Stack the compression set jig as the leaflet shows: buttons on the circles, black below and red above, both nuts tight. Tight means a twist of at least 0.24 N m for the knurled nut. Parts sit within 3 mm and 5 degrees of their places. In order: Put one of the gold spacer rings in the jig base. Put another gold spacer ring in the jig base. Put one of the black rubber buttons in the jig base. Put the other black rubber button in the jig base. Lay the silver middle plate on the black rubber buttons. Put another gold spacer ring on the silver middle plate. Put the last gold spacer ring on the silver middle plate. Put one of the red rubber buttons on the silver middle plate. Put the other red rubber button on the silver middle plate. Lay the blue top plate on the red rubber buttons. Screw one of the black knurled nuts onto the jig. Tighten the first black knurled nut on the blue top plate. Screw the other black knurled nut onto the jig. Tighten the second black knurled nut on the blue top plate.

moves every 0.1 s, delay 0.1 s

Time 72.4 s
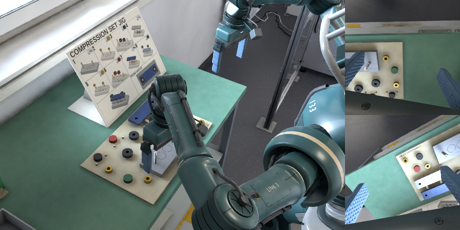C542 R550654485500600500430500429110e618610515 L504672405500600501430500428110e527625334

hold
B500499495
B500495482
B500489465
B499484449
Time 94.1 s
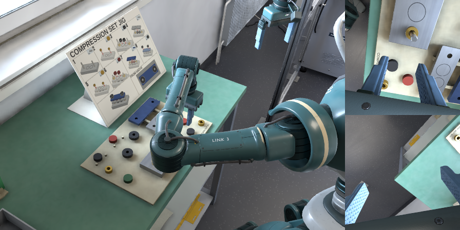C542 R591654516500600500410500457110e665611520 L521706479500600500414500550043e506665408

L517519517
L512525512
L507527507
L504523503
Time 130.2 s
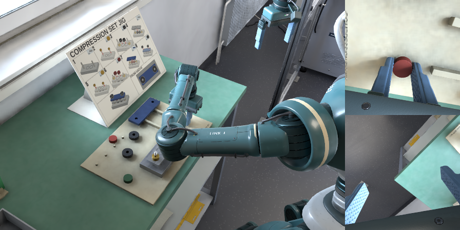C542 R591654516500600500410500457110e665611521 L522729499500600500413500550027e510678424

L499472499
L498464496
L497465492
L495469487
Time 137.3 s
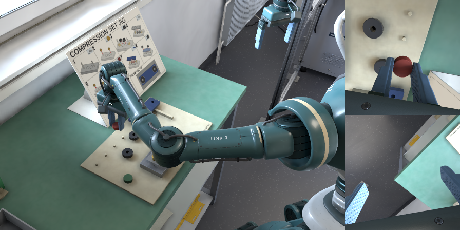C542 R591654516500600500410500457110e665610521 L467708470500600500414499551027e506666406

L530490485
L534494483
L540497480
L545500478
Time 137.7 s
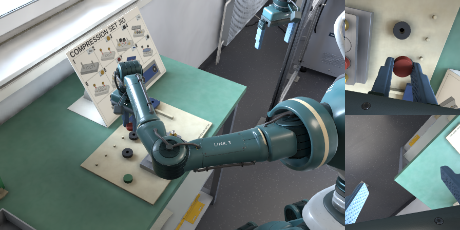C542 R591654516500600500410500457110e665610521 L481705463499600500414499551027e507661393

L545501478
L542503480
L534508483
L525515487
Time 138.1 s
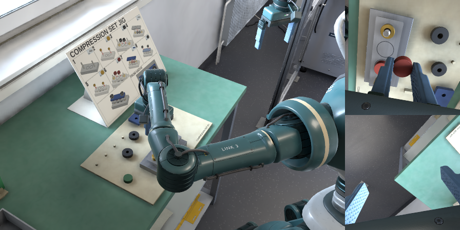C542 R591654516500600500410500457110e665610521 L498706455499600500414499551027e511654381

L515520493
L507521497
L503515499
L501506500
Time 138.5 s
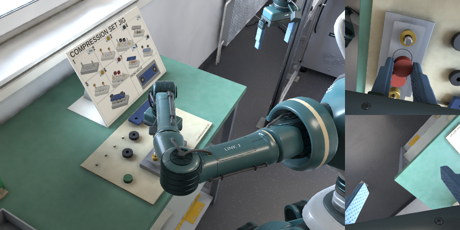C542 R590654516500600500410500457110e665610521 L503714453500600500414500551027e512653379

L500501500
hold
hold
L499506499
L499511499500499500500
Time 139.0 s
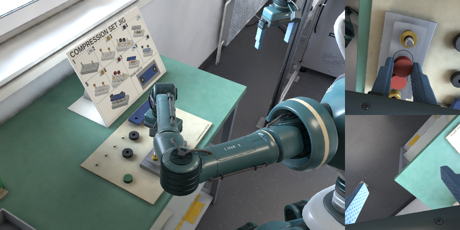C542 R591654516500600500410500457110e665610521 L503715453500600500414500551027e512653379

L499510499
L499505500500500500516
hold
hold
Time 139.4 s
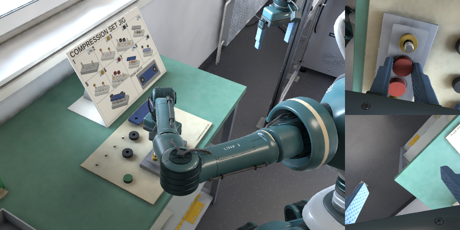C542 R591654516500600500410500457110e665610521 L502718453500600500414500550038e512653379

hold
hold
hold
L500489501
L500477502
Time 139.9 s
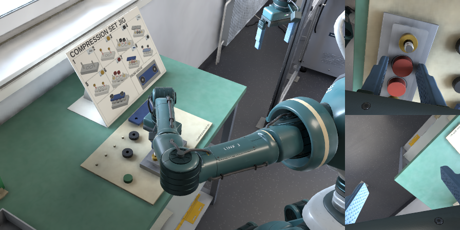C542 R591654516500600500410500457110e665610521 L502718453500600500414500550043e512653379

L499472508
L497477514500500500519
L494485525
L491492534e489522535
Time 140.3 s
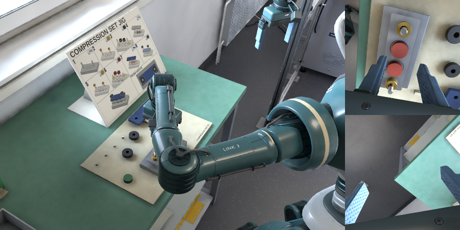C542 R591654516500600500410500457110e665610521 L501707459500600500414500550056e510656384

L489497544e489523548
L487499550
L487501553
L487501553500500501500
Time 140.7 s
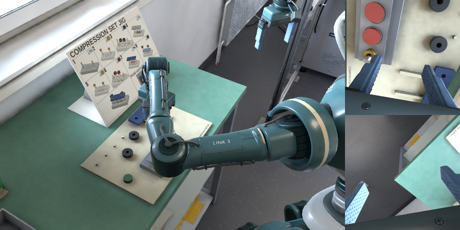C542 R591654516500600500410500457110e665611521 L496706478501600500414501550062e506666405

L488502552
L488504550
L488507546
L489510541
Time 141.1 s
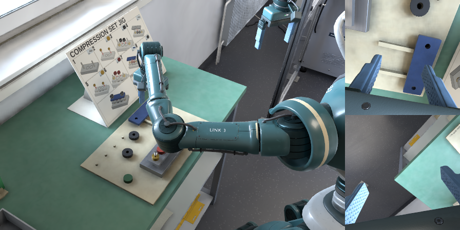C542 R591654516500600500410500457110e665611521 L490707499501600499414501550062e509669428

L491515533
L493518525
L495520516
L497519508
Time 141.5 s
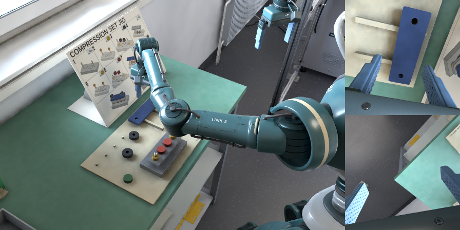C542 R591654516500600500410500457110e665611521 L488714510500600500414501550062e513670440

L499513503
hold
hold
hold
L499511499500499500500
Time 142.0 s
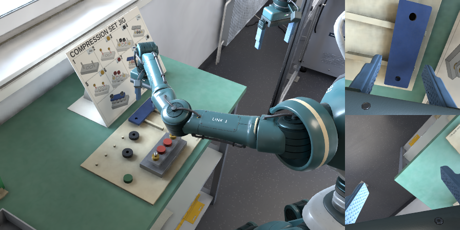C542 R591654516500600500410500457110e665611521 L487717511500600500414500550062e513671441

L499521500
L500524500500499500500
L500519500500500500476
L500511500
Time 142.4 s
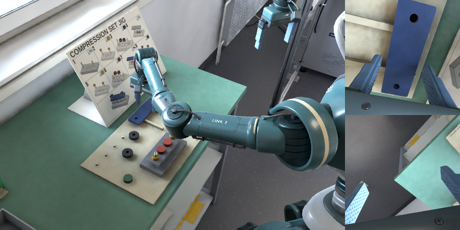C542 R591654516500600500410500457110e665611521 L487725511500600500413500549061e514675441

L500503500
hold
hold
hold
hold
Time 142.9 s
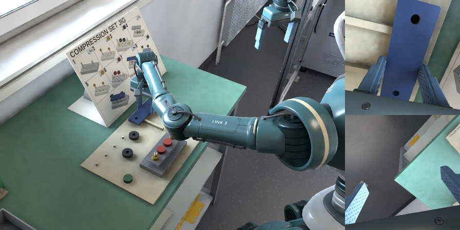C542 R590654516500600500410500457110e665611521 L487726511500600500413500550048e514675441

L500498500
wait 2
L501485499
L501472498e495486496
L502464494
L504465489
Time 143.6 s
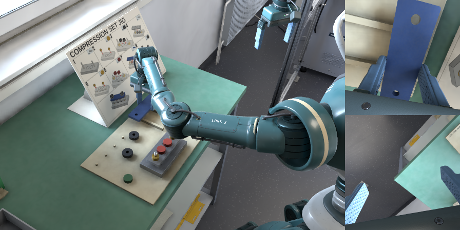C542 R590654516500600500410500457110e665610521 L488718510500600500413500550048e513671439

L506468483
L508472478
L510480472
L512486467
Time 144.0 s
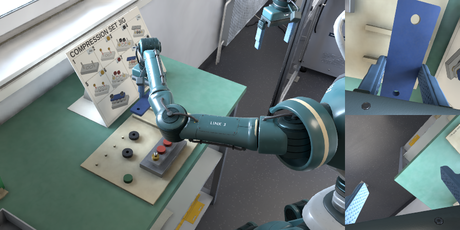C542 R590654516500600500410500457110e665611521 L491707501500600500413500550048e509669430

L513492462
L515496456
L517498450
L519499446
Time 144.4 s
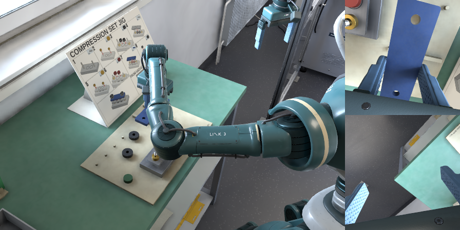C542 R590654516500600500410500457110e665611521 L497705484500600500413499550048e506668411

L519499445
L518500447
L515503458
L511505470
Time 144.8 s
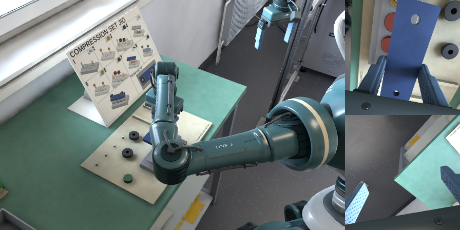C542 R590654516500600500410500457110e665611521 L504706463499600500413499550048e509659388

L506504485
L501502494
L500500500500501500500
hold
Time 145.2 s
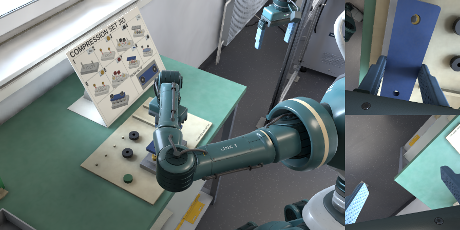C542 R590654516500600500410500457110e665611521 L506708459500600500413500550048e510656384

L500498500
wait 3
L500501500
L501505500500499500500
L501507500
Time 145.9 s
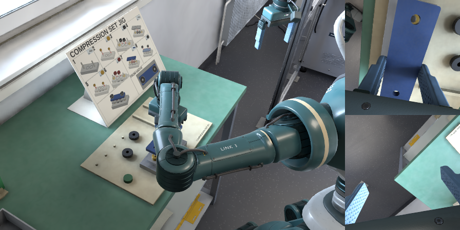C542 R590654516500600500410500457110e665611521 L506708459500600500414500550048e510657384

L501507500
L500509500
L500511499
L500508499
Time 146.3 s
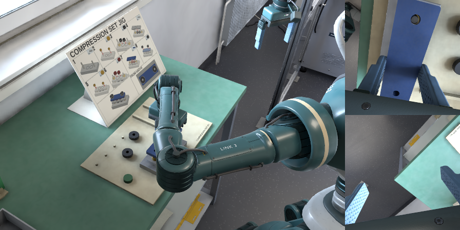C542 R590654516500600500410500457110e665611521 L506713459500600500413500550048e510657384

L500505500500500500514
hold
hold
hold
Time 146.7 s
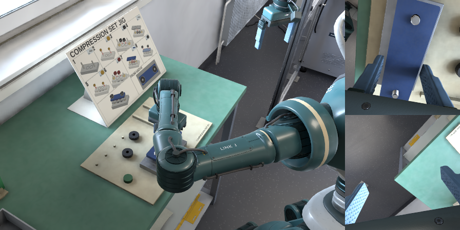C542 R591654516500600500410500457110e665610521 L506715459500600501413500550062e510657384

hold
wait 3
L500501500
hold
hold
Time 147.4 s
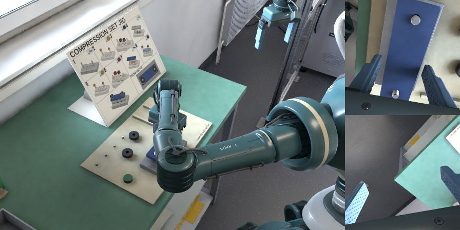C542 R591654516500600500410500457110e665611521 L506715459500600500413500550062e510657384

hold
L498489499
L494478499500500500488
L484476499
L474483499
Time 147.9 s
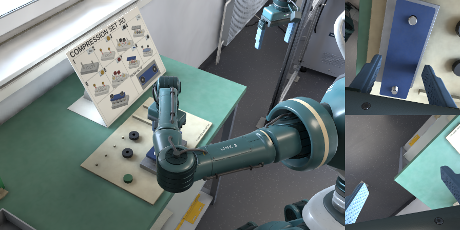C542 R591654516500600500410500457110e665611521 L504709459500600501413500550057e510656384

L461491499
L454498498
L455504497
L460509497499500501500
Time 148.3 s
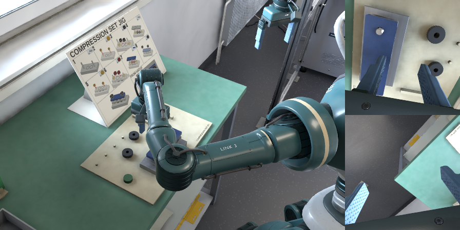C542 R591654516500600500410500457110e665611521 L488706458501600500413500550050e509658386

L467516498
L476522499
L485525499
L492524499
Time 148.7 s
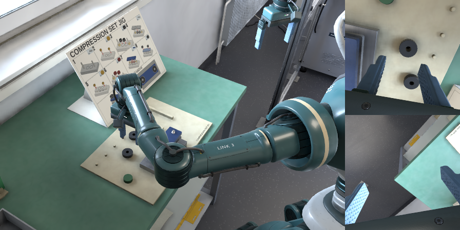C542 R591654516500600500410500457110e665611521 L476713457500600500413501550050e508661390

L497516499
hold
hold
hold
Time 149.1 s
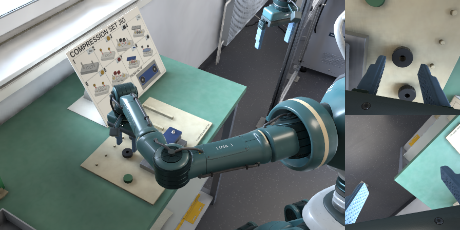C542 R591654516500600500410500457110e665611521 L474719457500600500413500550050e508662390

L500510500
L500521500
L500524500
L500518500501500500476
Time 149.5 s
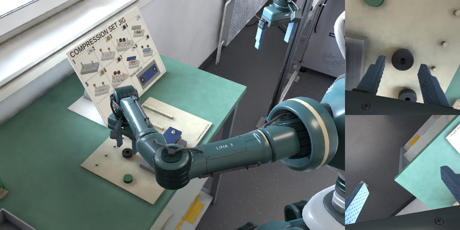C542 R591654516500600500410500457110e665611521 L474724457500600499413500550050e508663390

L501510499
hold
hold
hold
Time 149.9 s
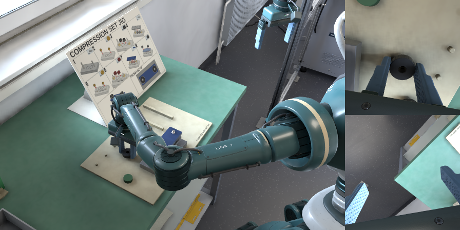C542 R591654516500600500410500457110e665611521 L474728456500600500413500550036e509664390

hold
hold
L500486501
L501472500
L503461499
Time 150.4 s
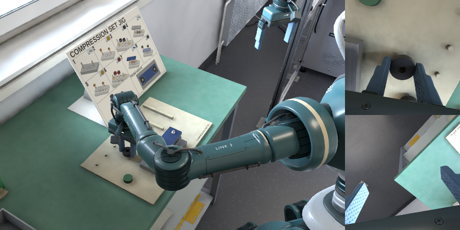C542 R590654516500600500410500457110e665611521 L474723457500600500413500550035e509662389

L506460497
L511464495
L515470492
L520479489
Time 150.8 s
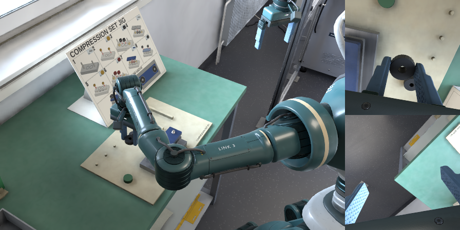C542 R591654516500600500410500457110e665611521 L479708454499600500413499550035e509658386

L524487487
L531494484
L536499482e511481475
L533504483e511485479
